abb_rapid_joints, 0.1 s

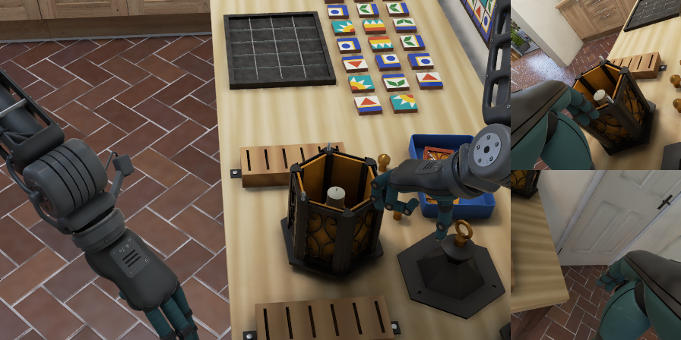R joints -45 15 0 119 13 -35 -4, 265 -260 1005, 1 0 -100, 98 17 1, 96, tips 15 -12 123, 21 106 124, 4 106 125, -13 107 122. L joints 52 26 -97 70 97 -79 -130, 356 142 988, -3 -1 -100, 99 17 -3, 86, tips 15 4 124, 24 -97 125, 6 -97 126, -10 -40 66. Torso joints 702. Base. Camera 733 -499 1752, -55 47 -69, 65 76 0
T_ROB_R: MoveAbsJ [-45.3,14.7,-0.2,118.8,13.3,-35.3,-4.1], vmax, fine, tool0;
T_ROB_R: g_MoveTo 96.0;
T_ROB_R: Set_thumb [14.9,-12.0,123.1];
T_ROB_R: Set_index [21.1,105.7,124.2];
T_ROB_R: Set_middle [3.9,106.3,125.3];
T_ROB_R: Set_ring [-12.5,106.7,121.6];
T_ROB_L: MoveAbsJ [51.5,26.2,-97.2,69.7,96.9,-78.7,-130.0], vmax, fine, tool0;
T_ROB_L: g_MoveTo 85.7;
T_ROB_L: Set_thumb [14.7,4.0,124.2];
T_ROB_L: Set_index [24.0,-96.7,125.4];
T_ROB_L: Set_middle [6.0,-96.7,125.7];
T_ROB_L: Set_ring [-10.1,-40.1,65.7];
Set_torso [701.6];
Set_base [0.0,0.0,0.0];

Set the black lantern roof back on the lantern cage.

T_ROB_L: MoveAbsJ [50.3,29.3,-94.2,69.2,99.2,-76.0,-126.8], vmax, fine, tool0;
T_ROB_L: Set_thumb [14.8,3.9,124.3];
T_ROB_L: Set_index [24.0,-96.9,125.3];
T_ROB_L: Set_middle [5.9,-96.9,125.7];
T_ROB_L: Set_ring [-10.1,-39.9,65.6];
Set_base [0.0,-0.1,0.0];
